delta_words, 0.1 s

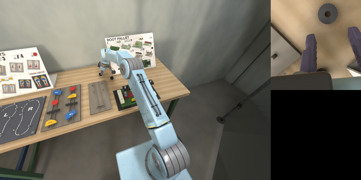R -281 540 708, -41 91 8, 18 0 98, 42. Camera 1448, 0 73 69, 100 0 0

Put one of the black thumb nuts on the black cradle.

R left 21 down 12 away 7
